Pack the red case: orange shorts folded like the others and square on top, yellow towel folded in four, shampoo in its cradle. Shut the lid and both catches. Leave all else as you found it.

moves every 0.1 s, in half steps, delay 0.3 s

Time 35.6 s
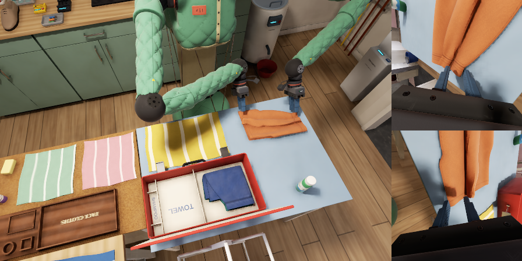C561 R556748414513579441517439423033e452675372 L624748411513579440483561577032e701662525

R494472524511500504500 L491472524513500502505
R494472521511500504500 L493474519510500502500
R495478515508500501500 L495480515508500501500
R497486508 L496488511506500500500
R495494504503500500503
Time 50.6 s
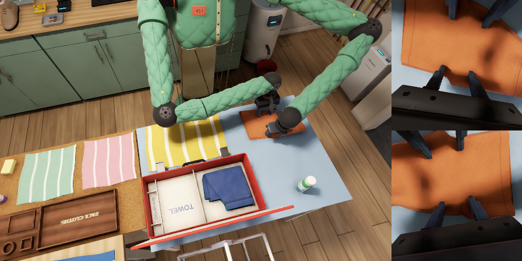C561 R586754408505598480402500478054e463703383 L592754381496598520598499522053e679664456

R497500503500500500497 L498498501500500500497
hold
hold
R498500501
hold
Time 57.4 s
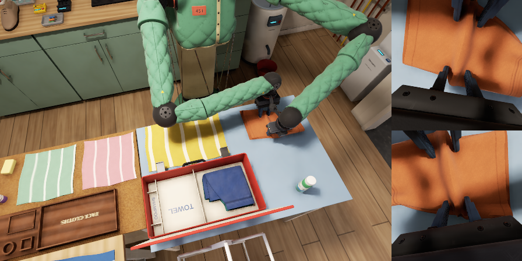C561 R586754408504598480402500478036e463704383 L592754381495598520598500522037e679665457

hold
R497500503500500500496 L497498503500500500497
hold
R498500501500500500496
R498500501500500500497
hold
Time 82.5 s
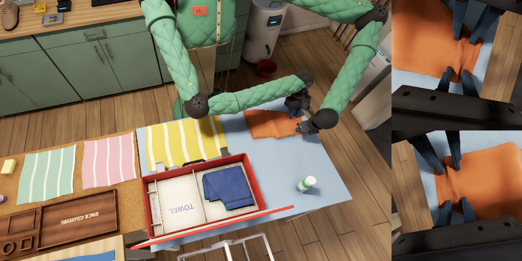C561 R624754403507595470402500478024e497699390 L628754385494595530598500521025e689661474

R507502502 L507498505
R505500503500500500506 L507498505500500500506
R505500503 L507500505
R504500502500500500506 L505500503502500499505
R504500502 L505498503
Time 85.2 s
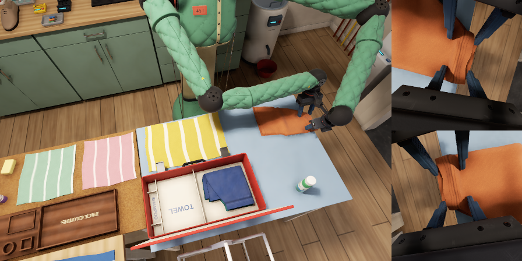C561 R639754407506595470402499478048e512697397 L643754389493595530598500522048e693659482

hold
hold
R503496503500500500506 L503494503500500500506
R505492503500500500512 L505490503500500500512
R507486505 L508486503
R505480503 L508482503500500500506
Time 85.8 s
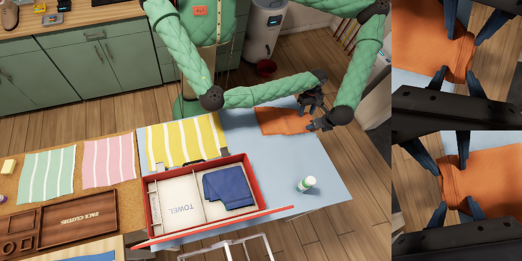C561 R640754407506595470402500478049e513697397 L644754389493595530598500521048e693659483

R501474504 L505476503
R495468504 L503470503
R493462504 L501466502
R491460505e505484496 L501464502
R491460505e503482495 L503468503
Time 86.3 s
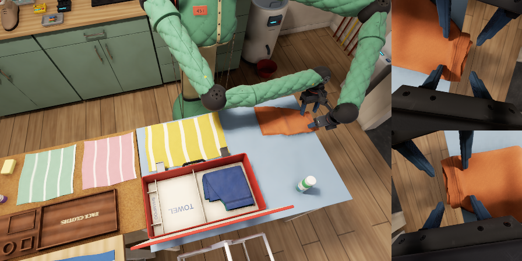C561 R642750408506595470402500478061e515695398 L647750389493595530598500521062e694658485

R488462505 L507474505500500500504
R483468504 L510482505498498501500
R476472503500498500500 L511488506498498504500
R466476501501494502500 L512492508495498510500
R453476498501492502500 L515494508491498514503
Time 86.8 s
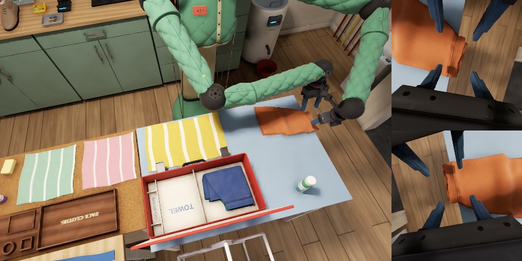C561 R640740409507595470402500478061e514691395 L649743390493595530598501522066e695655487

R442476495503490503500e458494476 L518492511489498518500
R434476494503488503497e451488471 L519492513486496520500
R425476494504486505500 L519494515486496523500
R417478490504484505500 L519494515485496526500
R410478488505484506500 L516492512484494527500
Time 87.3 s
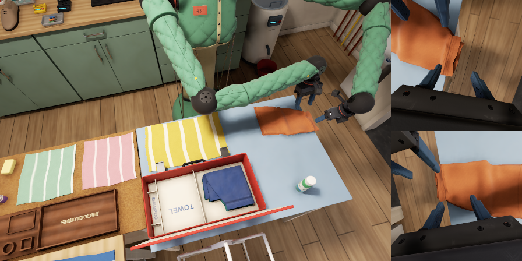C561 R628734408507596472404499471061e504689389 L653741392481595523596514523069e698655496

R403480486505482506500 L515494514484494527504e507500542
R400482489505480506500 L510492515483496526500
R392482486505478506500e408486474 L509492513484496524505
R391482484505478506500e405482477 L505492512486496523500
R393484484507478508500e405484482 L501494510489496520500
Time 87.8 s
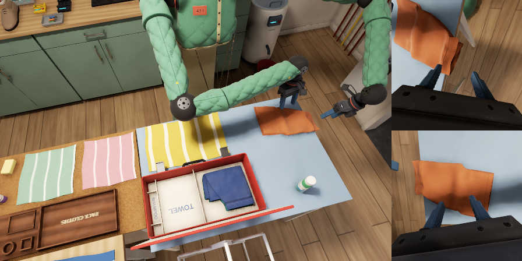C561 R605729405508597476410496456058e483687380 L658740395457590508589540523069e701655510

R416488489505484506500 L499496508492496515500
R442492492501490504500 L495498507495498510500
R452494494501490504500 L494498505495500507500e499516498
R455492494503490503500 L495498504495500507500e497534503
R455492494503490503500 L495498507497498508500e495544504
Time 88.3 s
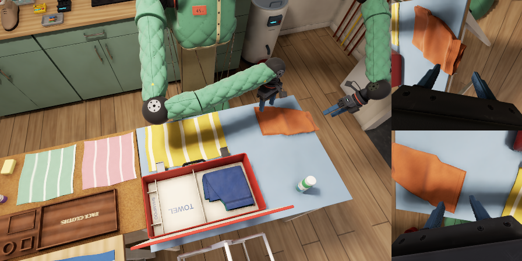C561 R579725401507598482420494440058e457683375 L660740398442581497579558521074e702655520

R458494494503492503500 L494498505497498508500e494546502
R462494496503494503500 L493498504497500505500e493550501
R464494495503494503500 L494498505497500505500e493548504
R464496495501492502500 L497498505497500505500e493546504
R464496495501492502500 L495498504497498505500e491548502
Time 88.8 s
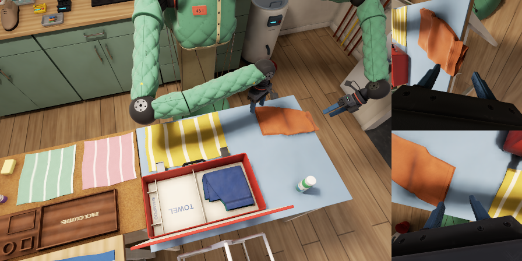C561 R568724399506599484426493434058e445681374 L659740398436577493575564519074e701662524

R463494498501492502500 L494500505497498505500e489556502
R459494496503494503500 L494500505495500507500e487558506
R455496494503492503500 L495502507497500508500e484566506
R454496493503490503500 L495500507497498508500e481572506
R451496492503490503500 L495502507497498508500e478574506
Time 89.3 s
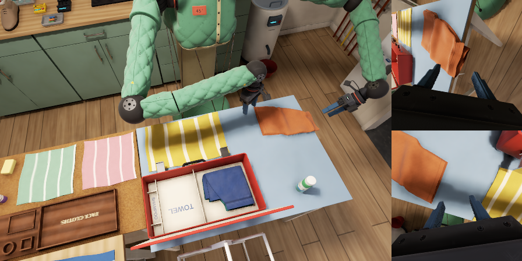C561 R558723397505599486431493428058e435680374 L658740399432573491571568518074e700672529

R441496490503488503500 L491502505495500510500e470590505
R424496486503484503497 L491504508492500512500e458614510
R415496484504482505500 L492508512493498514500e451620514
R415498484503482503500 L493508514495498512500e451604508
R415500481501480502500 L494506511494498511500e456584501
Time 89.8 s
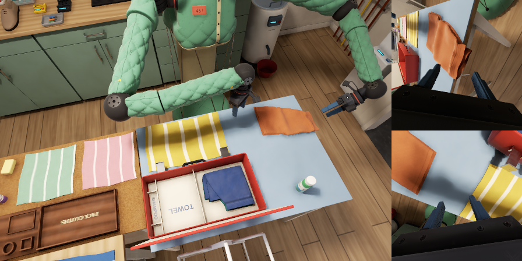C561 R544723395503599489439493421058e421677376 L657741400426566487565575515074e695689533

R412502481503480503500 L494504508495498510500e462568496
R411502480503480503500 L497502505e474548491
R412504478501480502500
R411506477501478502500
R408506477503478503500
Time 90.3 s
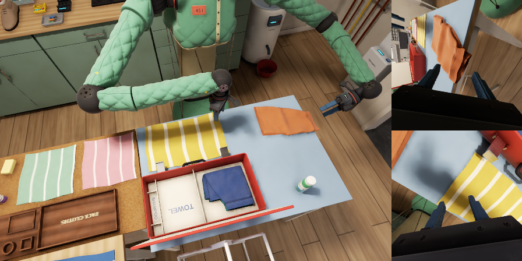C561 R521723390503600492454494411055e396673383 L656744403420558482556582513074e684712539

R407508475503478503500e423480546
R408508477501478502500e426480549
R411508477501478502500e430484551
R410508475503478503497e431486552
R412510476503480503497e440486550
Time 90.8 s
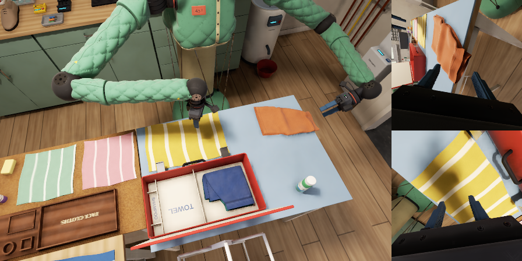C561 R497726383502600494474495404055e372668395 L656744403420558482556582513074e683714539

R415512476501480502500e447488549
R418510476501480502500e449486548
R418510476501480502500
R423510479501482502500
R426510479501482502500
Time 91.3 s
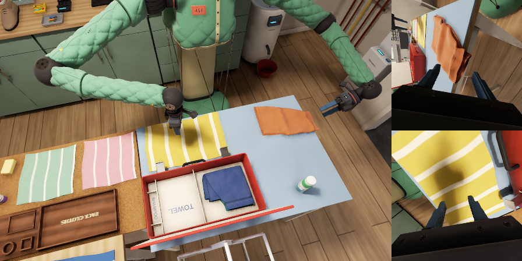C561 R473729376502600497494497400052e353664410 L656744403420558482556582513074e683714539

R432512480501484502500
R439510482501486502500
R443510483501486502500
R450508485501488502500
R457508487501488502500
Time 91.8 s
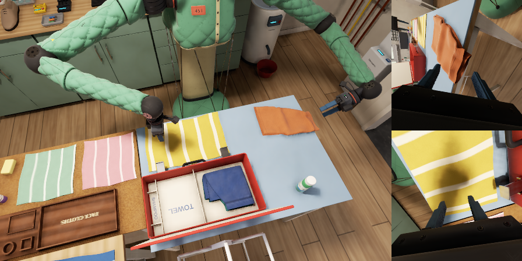C561 R454733370501600499511499401052e341660424 L656744403420558482556582513074e683714539

R463506488501490502500
R475504493500494500500
hold
hold
R498498501
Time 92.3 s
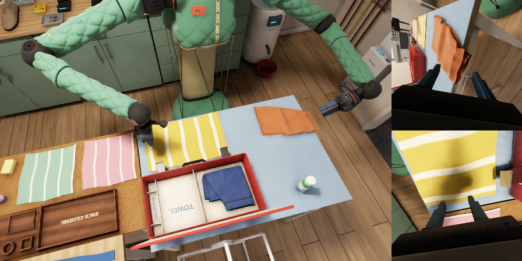C561 R442735366500600500521500402052e336659430 L656744403420558482556582513074e683714539

hold
hold
R498500501e506494489
Re508494488
hold
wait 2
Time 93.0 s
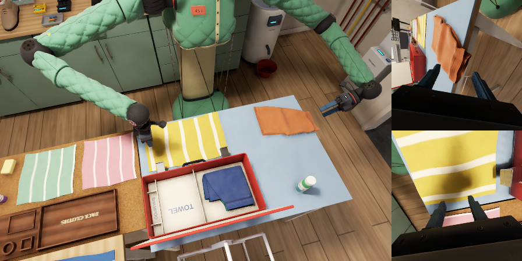C561 R442736366500600500522500402052e335658431 L656744403420558482556582513074e683714538

L494502500500502500506e488518484
L492506499500504500512e480532480
L487510498500506500500e473544476
L486512496500506500508e469548471
L485514495500504500500e471544472
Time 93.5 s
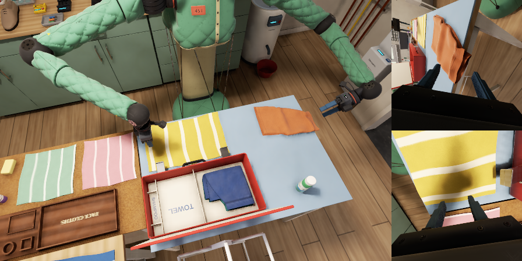C561 R442736366500600500522500402052e335658431 L655744403420558483556582512074e682715538

L483512496500504500500e475534477
L482512497e481524482
L483508499
L480510499
L477510498
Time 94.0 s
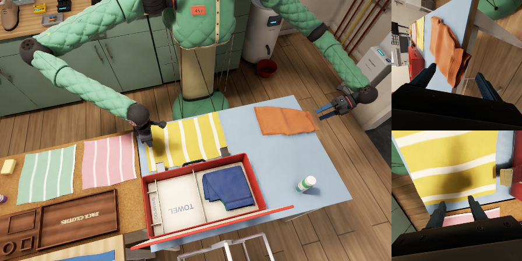C561 R442736365500600500522500402052e335658431 L652748402419557486557582510092e676725534

L477510498
L477508498
L479508500
L482506500
L483504499
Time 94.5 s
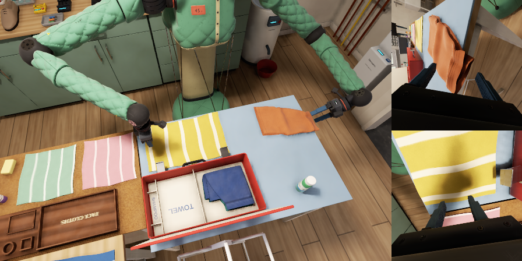C561 R442736365500600500522500402052e335657431 L647752401419558487557582510092e673728533

L486502499
hold
hold
hold
hold
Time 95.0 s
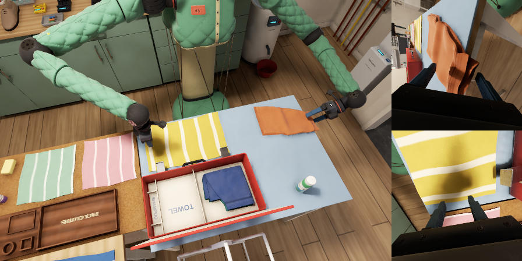C561 R442736365500600500522500402052e335657431 L642754400419558487557582510092e672730533

hold
L501500502
hold
L500498503
L500496503
hold
L500496503500500500482
hold
L498496501
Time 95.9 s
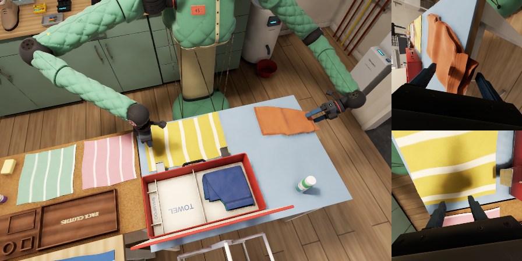C561 R442736365500600500522500402052e335657431 L642754400419558487557582510092e672730533

hold
L498498501500500500482
hold
L498496501499500498482
hold
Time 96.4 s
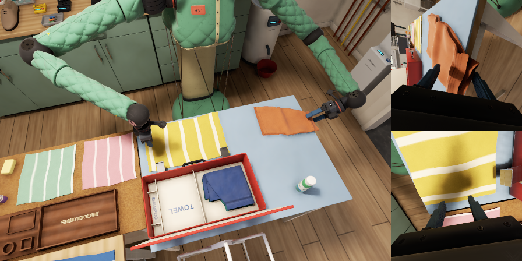C561 R442736365500600500522500402052e335657431 L642754400419558487557582510064e672730533

L497496503
L497496503
hold
L498496501498500501482
hold
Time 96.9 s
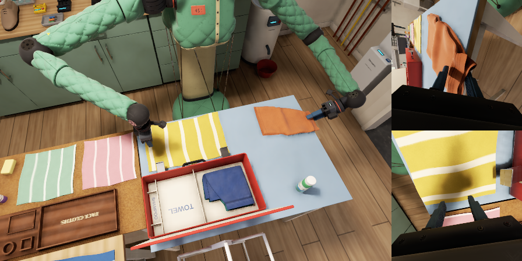C561 R442736365500600500522500402052e335657431 L642754400420558487557581509038e672730533

hold
hold
L498496501500500500490
L498496501500500500490
L498496501500500500495
L498498501500500500495
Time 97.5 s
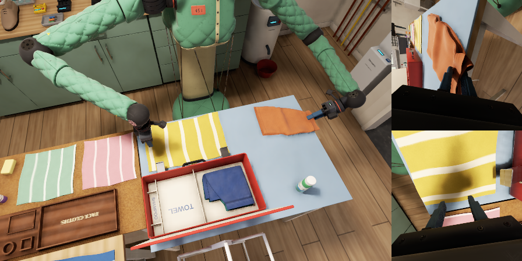C561 R442736365500600500522500402052e335657431 L642754400419558486557582509020e672730533

hold
hold
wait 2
L500498503500500500490
hold
hold
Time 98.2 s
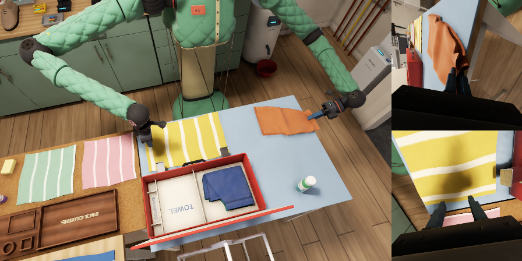C561 R442736365500600500522500402052e335657431 L641753400419558486557582509006e672730533

L498492501
L498484501500500497500
L498476501502500493500
L496472501501500492500
L496468501501500492500
L496466501501500492500
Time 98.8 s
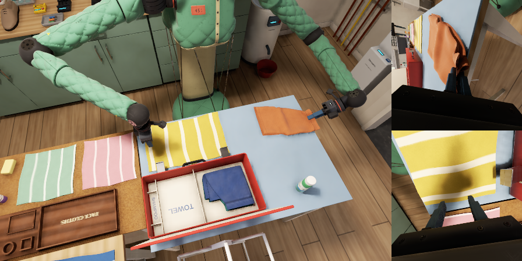C561 R442736365500600500522500402052e335657431 L641752400420559487558581510005e672730533

L497464500502500490500
L496462498502500490500
L492462499502498490500
L490464501502498490500
L489462499502498487500
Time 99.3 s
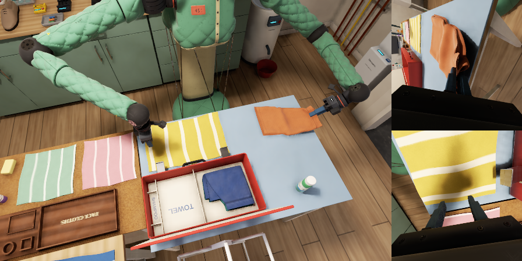C561 R442736365500600500522500402052e335657431 L640743399426566488565575511005e676725532

L487460498504498486500
L482458497504498486500
L480454496502498485500
L478454496502498485500
L476454497502498485500
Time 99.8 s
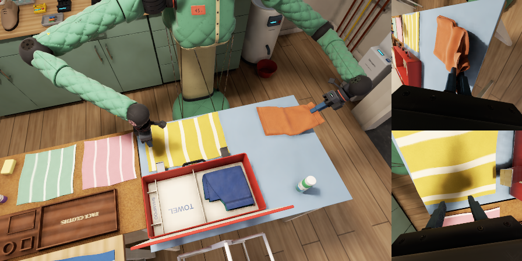C561 R442736365500600500522500402052e335657431 L637734399434574488573567514005e680719529

L473452497504496483500
L475454495504496483500
L475452495504498483500
L472452495504498483500
L471452494504498480500
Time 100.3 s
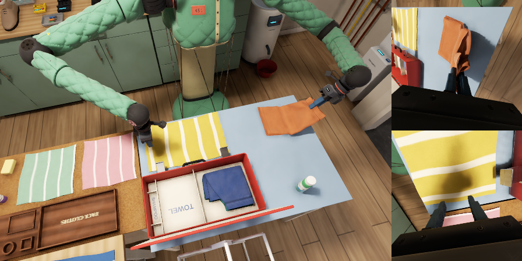C561 R442736365500600500522500402052e335657431 L631722397446584489582555518005e683714522

L472454495504496483500
L472452495504496483500e507470444
L472454495504496483500e515452444
L473454494504492486500e514446446
L472454492504486489500e508456448
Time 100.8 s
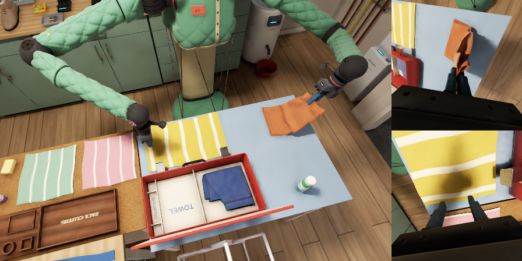C561 R442736365500600500522500402052e335657431 L623710395461592491589540523005e685709510

L468452488505484490500e501462441
L464450486506482492500e501456438
L463448485505480490500e503442436
L464448483506480489500e503438436
L463448482506480489500e498434430
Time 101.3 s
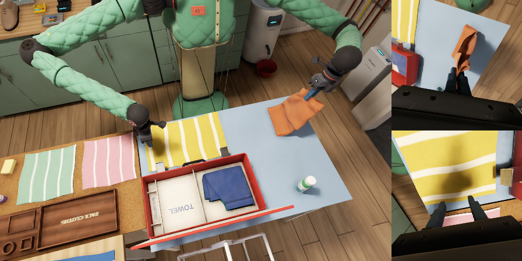C561 R441736365500600500522500402052e335658431 L615698392473596492590528534005e688695498

L462446480506480489500e495432430
L462448480505480490500e490430431
L462448480505480490500e488424431
L464452481505482490500e486428438
L464452481505482490500e481426439
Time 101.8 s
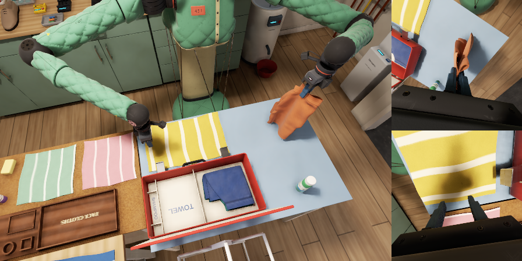C561 R441736365500600500522500402052e335657431 L605685386484599494584516552005e689677482

Re508510491 L466456482505482490500e480430443
L470460484505484490500e477436446
L473462484505486493500e478440450
Re506504489 L475466487503486495500e479442460
Re506500489 L481472490503488495500e480448467
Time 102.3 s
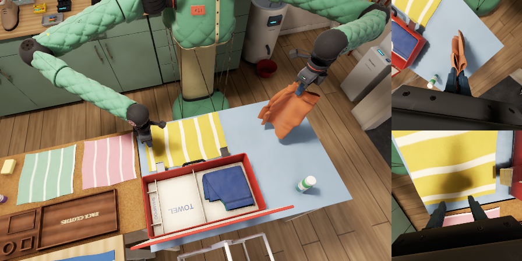C561 R441736365500600500522500402052e335658431 L595673380495600497575506566005e686656466

L485472492502492496500e481446472
L492488497500494497500e486470481
L498494501
hold
hold
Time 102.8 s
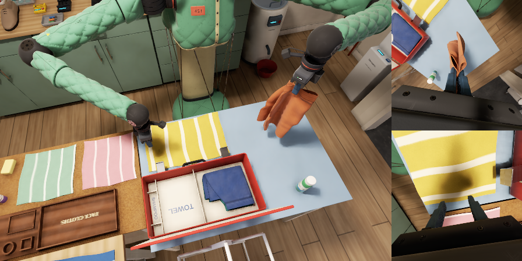C561 R441736365501600500522500402052e335657431 L589666376500600500568500573005e681640458

hold
hold
hold
hold
hold
